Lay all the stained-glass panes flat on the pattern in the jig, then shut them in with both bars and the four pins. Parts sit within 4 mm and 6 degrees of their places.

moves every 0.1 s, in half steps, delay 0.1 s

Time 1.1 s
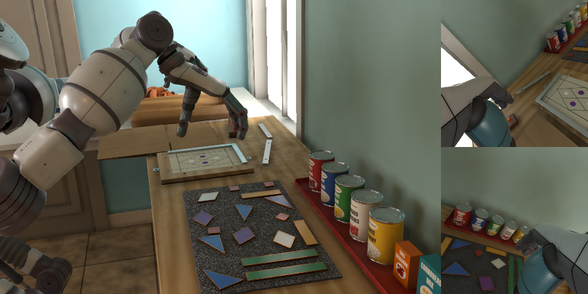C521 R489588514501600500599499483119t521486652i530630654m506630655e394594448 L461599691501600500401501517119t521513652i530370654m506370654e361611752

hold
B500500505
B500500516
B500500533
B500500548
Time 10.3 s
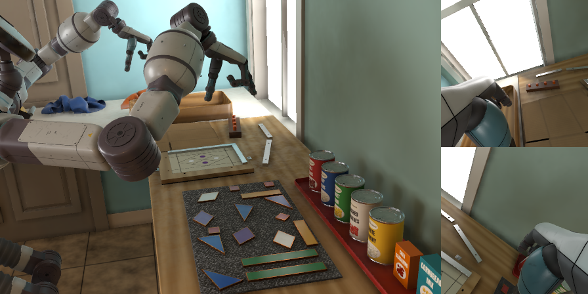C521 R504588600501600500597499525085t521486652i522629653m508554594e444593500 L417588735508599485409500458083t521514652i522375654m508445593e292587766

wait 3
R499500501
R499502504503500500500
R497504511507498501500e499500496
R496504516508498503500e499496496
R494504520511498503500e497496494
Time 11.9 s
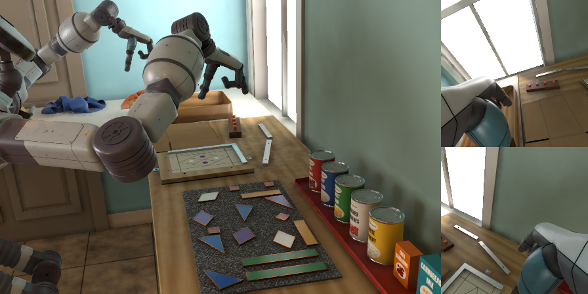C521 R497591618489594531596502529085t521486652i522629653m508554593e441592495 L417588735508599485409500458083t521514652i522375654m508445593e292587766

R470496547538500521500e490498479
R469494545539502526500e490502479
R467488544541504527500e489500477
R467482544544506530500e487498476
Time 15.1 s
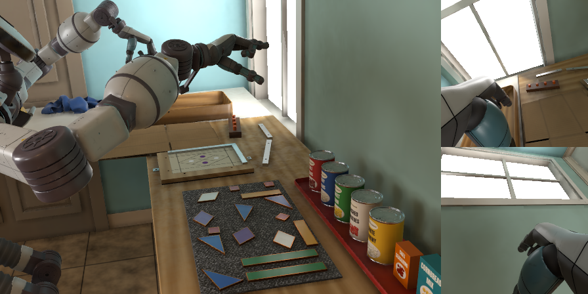C521 R525564576589546500529444578085t521486652i522629653m508554593e415583459 L417588735508599485409501458083t521514652i522375654m508445593e292587766

R502542462537524557500e499490499
R497540466534526554500e501490501
R493538467528526551500e504492501
R487536470524524550500e506492503
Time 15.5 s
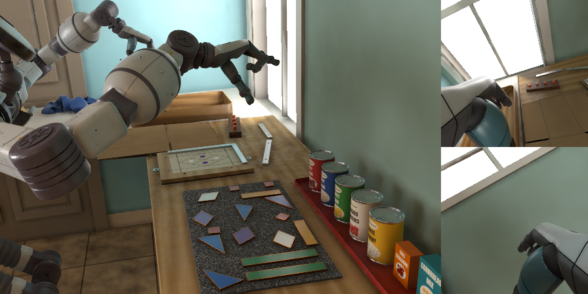C521 R524575568564577503564445554085t521486652i521629653m508554593e415581459 L417588735508599485409500458083t521514652i522375654m508445593e292587766

R485534473521522547500e504490504 Le499500499
R483530477517522542500
R480526480514520540500
R477520483513518538500
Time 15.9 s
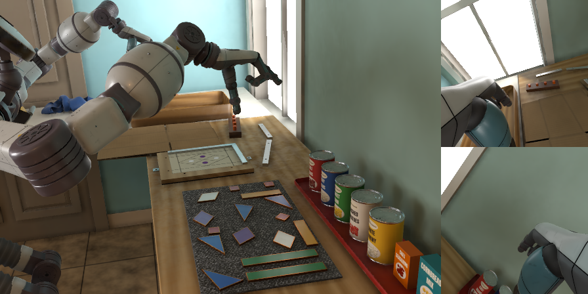C521 R519582563536593507587464535085t521486652i521629653m508554593e416580459 L417588735508599485409500458083t521514652i522375654m508445593e292587766

R477518486511516534500
R477514489510514530500
R477510491508512525500
R480508491507510524500e500488503
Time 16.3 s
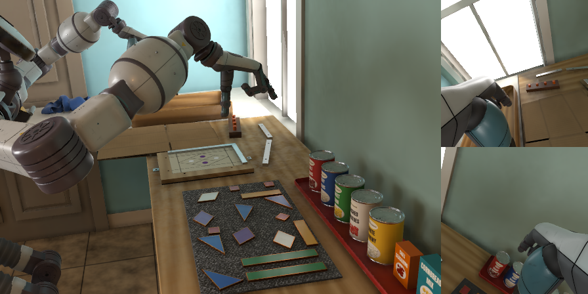C521 R513586560514598513596483522085t521486652i521629653m508554593e416579460 L417588735508599485409500458083t521514652i522375654m508445593e292587766

R482506493506508520500
R484504496504506516500
R489502497503504514500
R492502497501504510500
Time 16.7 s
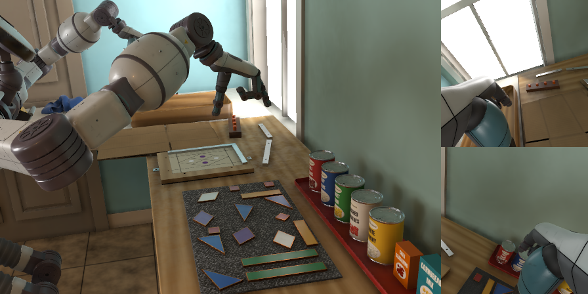C521 R509588559502599517599496516085t521486652i521629653m508554593e416578460 L417588735508599485409500458083t521514652i522375654m508445593e292587766

hold
hold
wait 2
R499502499i500497501 Li499501500
R500506492t500504501i500490502 Lt500497501i499504500
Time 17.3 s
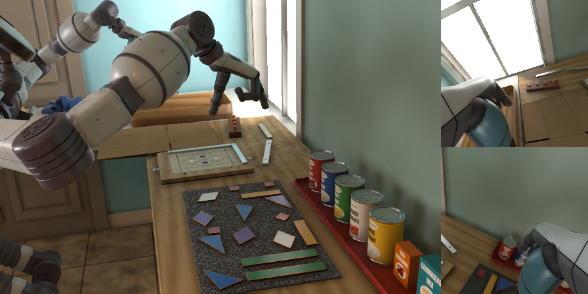C521 R508588559499599517599499515085t521486652i521629653m508554593e416577460 L417588735508599485409500458083t521514652i522375654m508445593e292587766

R501512482t500507502i500487502 Lt500493501i500507500
R502526462t500510501i500486501 Lt500490501i500507499
R503540449t500511500i500488500 Lt500489501i500507499
R502550456t500511500i500489500 Lt500490500i500507499
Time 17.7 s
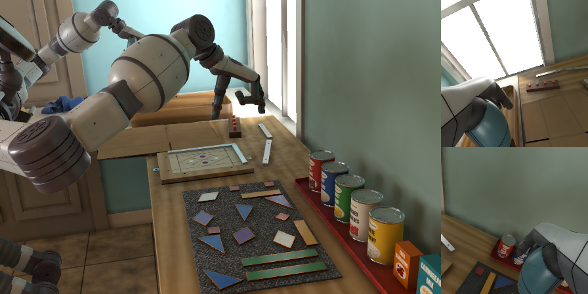C521 R508592553499599517599499515069t522495654i522614655m508554593e412581456 L417588736508599485409500458070t522505653i522385655m508445593e292587766

R502554473t500510499i500489495 Lt500489500i500508500
R501556490499498501500t500510500i501489490e486512486 Lt500489500i500510496
R500556497t500510499i502490485 Lt500490499i501511491
R499554501t500510494i502491485 Lt500490494i502511486
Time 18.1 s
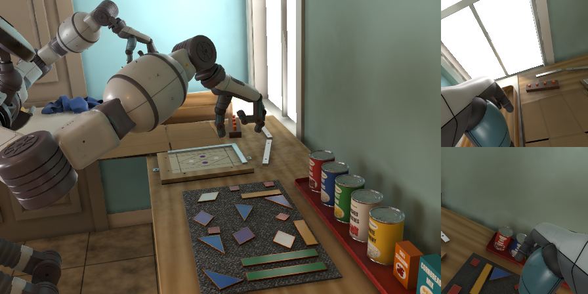C521 R509603548498599517599499516048t522508653i522598648m508554593e409584453 L417588735508599485409500458051t522492653i522397653m508445593e292587766

R500556500t501511486i501497492 Lt501489486i502509484
R500554500t502511481i501497495 Lt502489482i502509489
R499556499t501505489 Lt502493486i502508495
R500554500t501504493 Lt501495492i501503499
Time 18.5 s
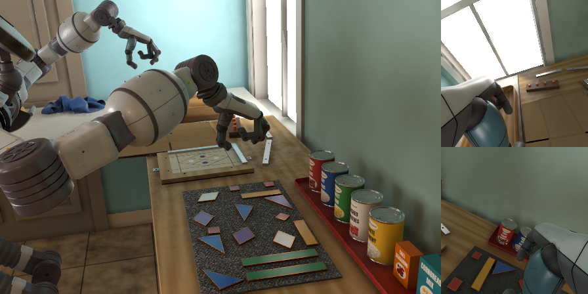C521 R508615549498599517599499516031t524522638i524592636m508554593e407588451 L417588735508599485409500458030t524478638i525410635m508445593e292587766

R500554500t500501500 Lt500496497i500503500
R499554501t500504499i500496499m500500497e496510496 Li500502500
R500554500t500501498i500500501m501500500e493506496 Le499502499
R500554500t500501500i500498500 Lt500497500
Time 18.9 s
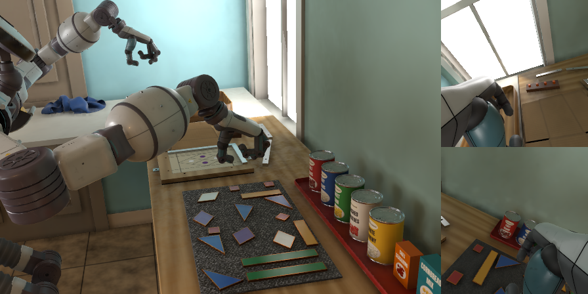C521 R508627549498599516599499516027t524525635i525589634m508554592e406591450 L417588735508599485409500458023t524473633i525414635m508445593e293588766

R500552500t501504498i501496499m500500498 Lt500499500
R499558499t500500499i500501500m500500501 Lt501497499i501503499m500500498
R500554500t500500499 Lt500498500i500500499m500500499
R500556500m500500502 Lt500498500i500502500
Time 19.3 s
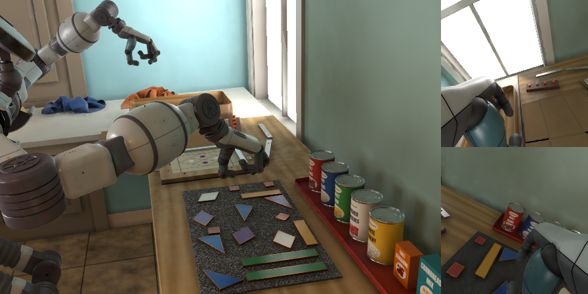C521 R508638549498599517599499516024t524527633i525588635m509554592e405594450 L417588735508599485409500458020t524471633i526416635m508445592e292587766

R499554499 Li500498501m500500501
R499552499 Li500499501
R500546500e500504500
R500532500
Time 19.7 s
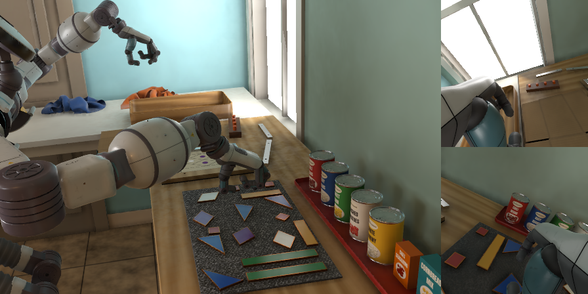C521 R508649548498599517599499516026t524526633i525590635m509554593e405596450 L417588735508599485409500458019t524469633i526415635m508445593e292587766

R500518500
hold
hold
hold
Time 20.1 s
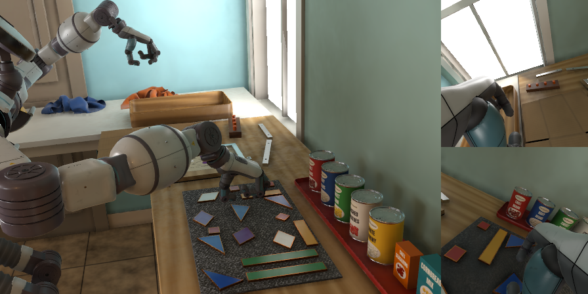C521 R508653549498599517599499516026t524526633i525590635m509554593e405596450 L417588735508599485409500458019t524469633i526415635m508445593e292587766

hold
R500490500t500498500i499502500
R496482499
R477482497i500502500
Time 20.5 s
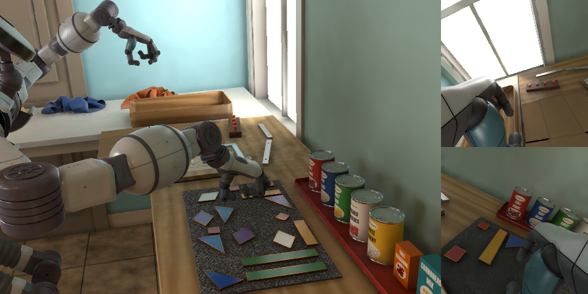C521 R508651548498599517599499516027t524525633i525591635m509554593e405596449 L417588735508599485409500458019t524469633i526415635m508445593e292587766

R455494497500498500500
R438520494501496499500
R436540493
R458540494501498501500
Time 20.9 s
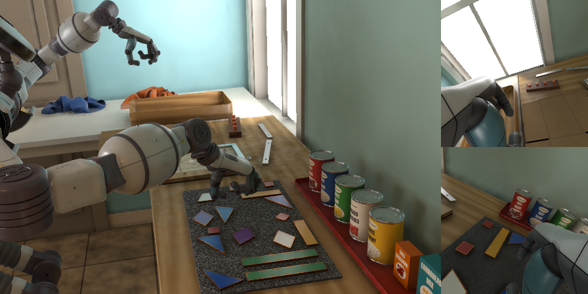C521 R498653547499599517598498517029t524524633i525593635m509554593e397597444 L417588735508599485409500458019t524469633i526415635m508445593e292587766

R483528497
R497516500
hold
hold
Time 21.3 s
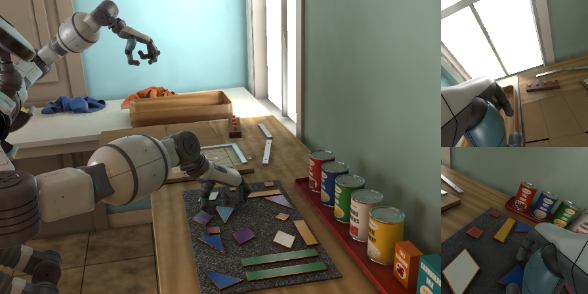C521 R495658547498598517598499518029t524524633i525593635m509554593e396598443 L417588735508599485409500458019t524469633i526415635m508445593e292587766

hold
hold
R501506501500498500500
R501510501499496499500
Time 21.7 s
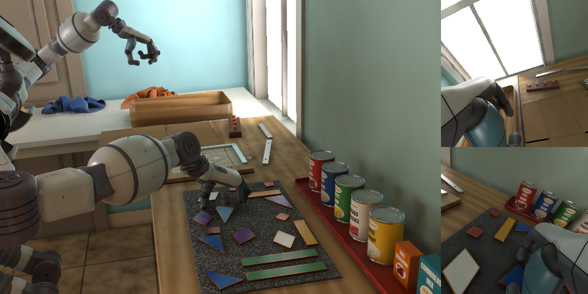C521 R495658547498598518598499518029t524524633i525593635m509554593e396598443 L417588735508599485409500458019t524469633i526415635m508445593e292587766

R500510500
hold
hold
hold
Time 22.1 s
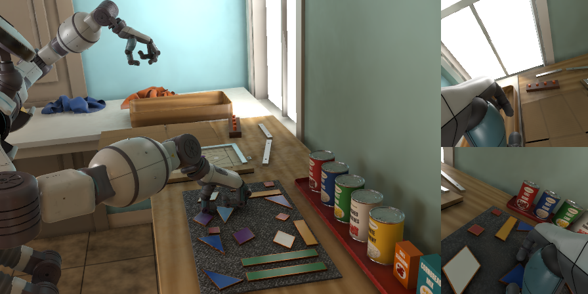C521 R495659547498599517598498519029t524524633i525593635m509554593e396598443 L417588735508599485409500458019t524469633i526415635m508445593e292587766

Rt500503500i500497500
Rt500504500i500495500
hold
Rt500504500i500495500
Rt500503499i500496499m500500499
Rt501511497i502489496m500500496
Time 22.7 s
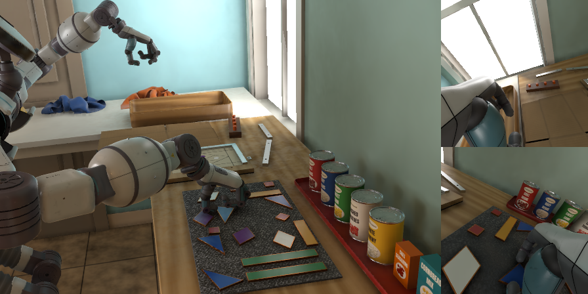C521 R495659547498599517598498519025t524527634i525589636m509554593e396598443 L417588735508599485409500458019t524469633i526415635m508445593e292587766

Rt502518494i503482492
Rt502520493i503480491m500500496
Rt502521493i504479491m500500496
Rm500500496
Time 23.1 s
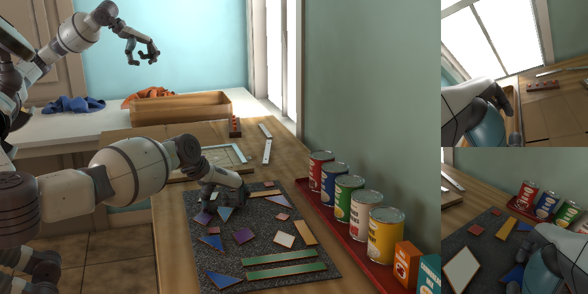C521 R495659547498599517598498520025t524527634i525589636m509554588e396598443 L417588735508599485409500458019t524469633i526415635m508445593e292587766

Rm500500496
Rm500500496
hold
R500496500m500500496 L503500497
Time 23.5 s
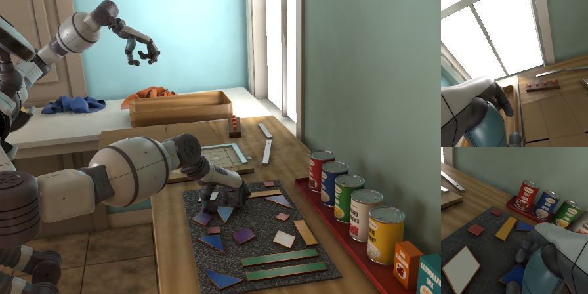C521 R495659547498599517598499519024t524527634i526589636m509554583e396598443 L417588735508599485409500458019t524469633i526415635m508445593e292587766

R500486500 L509502489497496503500
R503466503501500501500 L524508470490488510500
R503442508504502504500t502522492m500501498 L544514445482478518500
R507428524510508513500e520478511 L563520421474468523500
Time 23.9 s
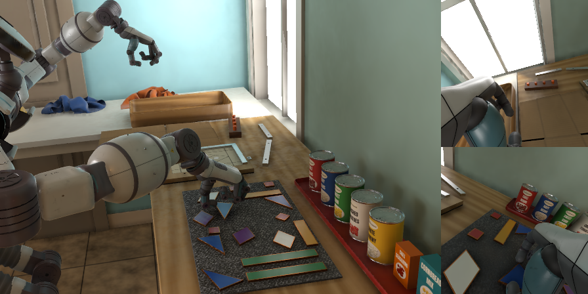C521 R495652548497598518598499519025t524527634i526589636m509555580e397597444 L422589729503597478413491451019t524469633i526415635m508445593e303587767

R510426547520514526500 L571522407469462525500e633490495
R512432569530520535500 L574524401467462527500e633488486
R512448583534524543500 L574524401463462525500e626492479
R512460589538526547500 L574526401463460522500e610504478
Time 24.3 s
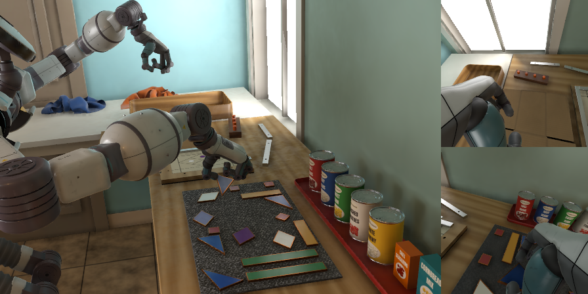C521 R496638562479590538598520507025t524527634i526589636m509555579e407593451 L437594707494589454434462435019t524469633i526415635m508445593e330585765

R512464592539526548500 L573526403460460520500e595508476
R512464592538528547500 L568528401460460517500e581512476
R511466591538528547500 L568528401458460514500
R510464592539528545500 L567526400458460511500
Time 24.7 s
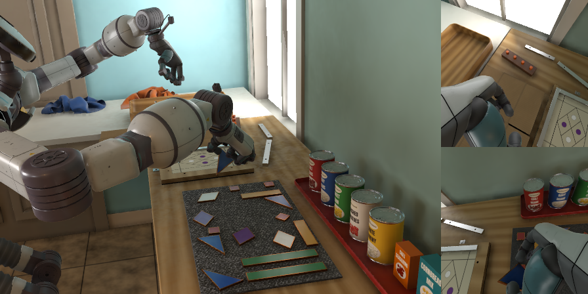C521 R498629583461564566585552499025t524527634i526589636m509555579e418594461 L452599685501571429460435435019t524469633i526415635m508445593e349588759

R508470591539526545500 L565530401456460510500
R507468592538526547500 L565530398456460507500e545534480
R507470592539528548500 L567530400456460504500e538536482
R504468595541528547500 L565528398455460500500e538542479
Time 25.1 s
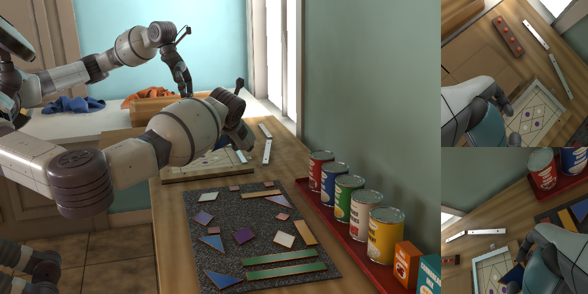C521 R499621603460528587562578503025t524527634i526589636m509555579e426599470 L467604663519546413482415451019t524469633i526415635m508445593e360595754

R502468593539528545500 L564528397453458498500e537550478
R502470591537526545500 L564528394458460497500e541552473
R502472585534526543500 L564526394463466494500e548546466
R501478566528520534500 L557520404472474494500e548536463
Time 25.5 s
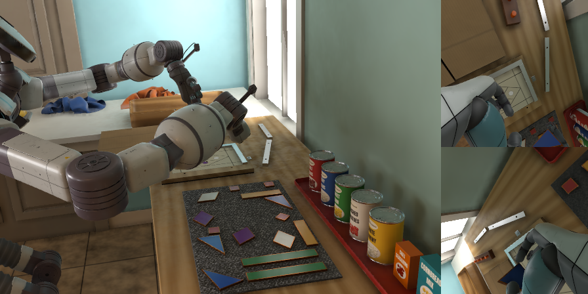C521 R500613623475492596535592517025t524527634i526589636m509555579e431605478 L482609641544519412492404475019t524469633i526415635m508445593e370605748

R500488540517512520500 L544514422483484494500e544526465
R499494518508506509500 L530508448493492496500e534510475
L517504472e521506485
R499500501 L507500490e510502493
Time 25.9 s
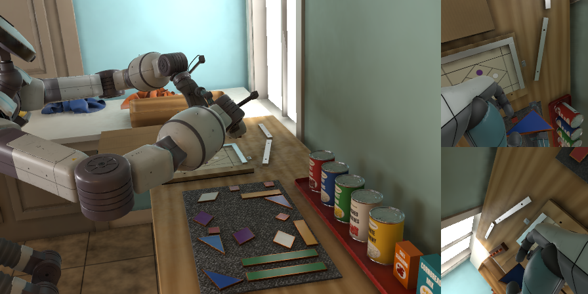C521 R501611629481482597527594523025t524527634i526589636m509555579e432607480 L489611628550511414492402482019t524469633i526415635m508445593e378608742

hold
L500500500
hold
hold
hold
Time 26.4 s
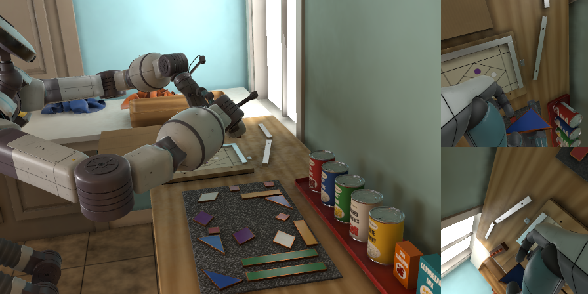C521 R501610629481482597527593523025t524527634i526589636m509555579e432607480 L490611628550511414491402482019t524469633i526415635m508445593e379608741

L503502497
L506502492
L510504484499502499500
L514506480
L511508483
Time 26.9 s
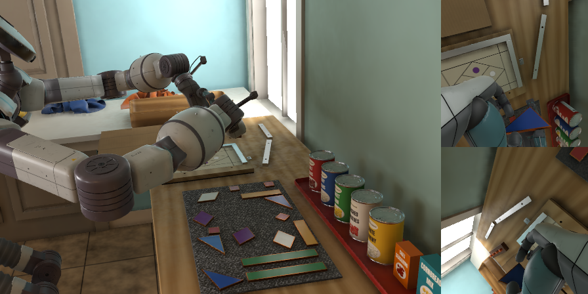C521 R501610629481482597528593523025t524527634i526589636m509555579e432607480 L491611626550511414490402482019t524469633i526415635m508445593e381609739

L507504487499500501500
hold
hold
L501500501
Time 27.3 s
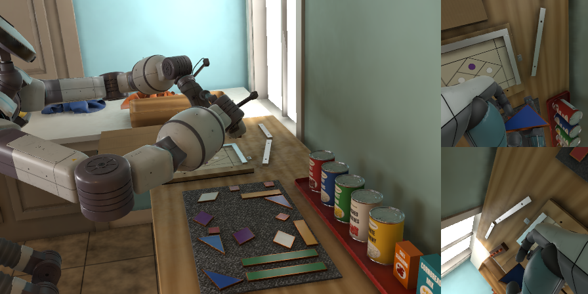C521 R501610629481482597528593523025t524527634i526589636m509555579e432607480 L493612624549510414491402483019t524469633i526415635m508445593e382610738

hold
hold
hold
Lt500497500i500504500
Lt500495500i500505500
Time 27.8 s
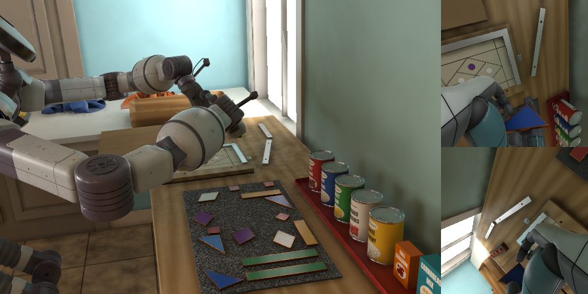C521 R501610629481482597527593523025t524527634i526589636m509555579e432607480 L493612624550510414491402483018t524469633i526415635m508445593e382610738

Li500505500
Li501505500
Lt500503500i501505500
Li501505500
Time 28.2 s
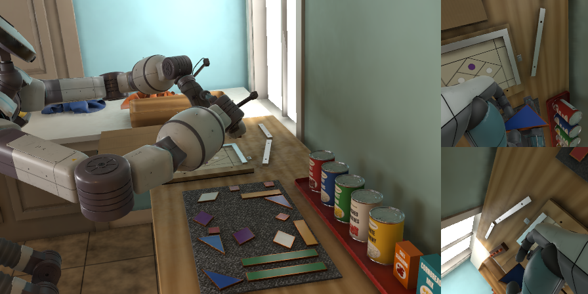C521 R501611629481482597528593523025t524527634i526589636m509555579e432607480 L493612624550510414491402483012t524466633i526421636m508445593e382610738

Lt500500499i500502499
Lt501494498i501504497m500500497
Lt501493498i501504497m500501496
Lt501494499i501506498
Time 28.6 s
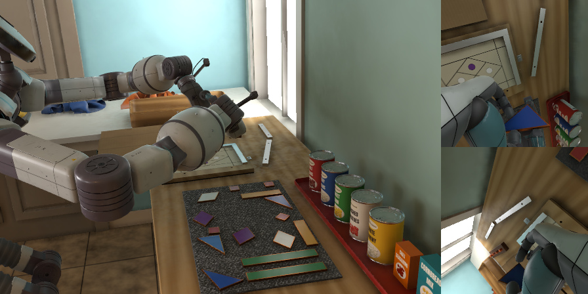C521 R501610629481482597527593522025t524527634i526589636m509555579e432607480 L493612624550510414491402483010t524465632i527423635m508446591e382610738

Lt500495499m500500496
Rt503522492i502480492 Lt500494499m501500496
Lt500493498i501507497m501500496
Li501508497m500500496
